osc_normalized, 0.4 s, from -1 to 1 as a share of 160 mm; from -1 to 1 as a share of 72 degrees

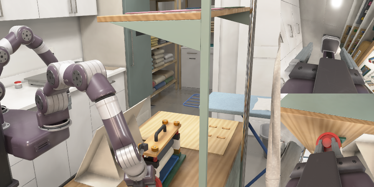R 43 -604 95, 53 0 -85, -26 95 -16, 29. L 443 134 178, 0 0 -100, 0 -100 0, 94. Base. Camera -710 -990 693, 85 45 -28, 46 -89 -5

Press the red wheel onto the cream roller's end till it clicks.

[-0.016, 0.263, -0.155, 0.004, -0.165, -0.140, 0.60, -0.003, 0.000, 0.001, 0.000, 0.000, 0.000, -1.00, 0.000, 0.000, 0.000]
